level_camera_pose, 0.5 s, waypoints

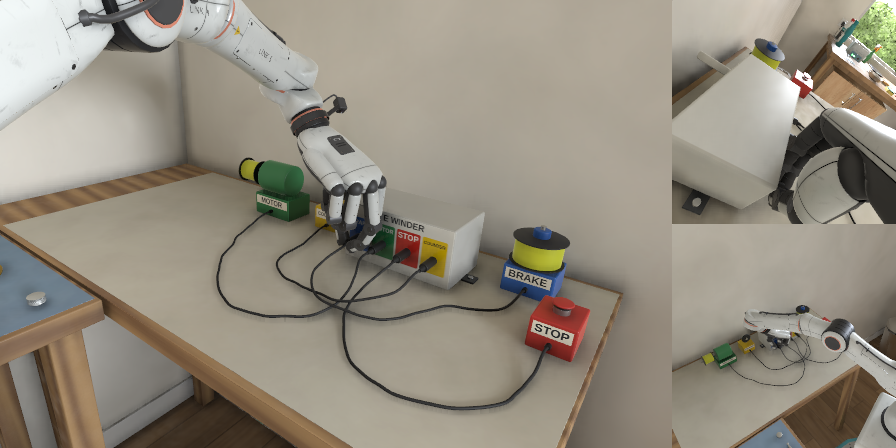R 38 332 748, 1 100 2, 73 0 -69, 6, tips 20 50 176, 32 78 178, 11 76 178, -14 58 82, -30 58 74. Base. Camera 384, 1 38 93, 100 -3 0
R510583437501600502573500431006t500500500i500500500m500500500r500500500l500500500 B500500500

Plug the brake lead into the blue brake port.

R511583439502600503573500432000t506543482i496478491m495478489r500502498l500501498
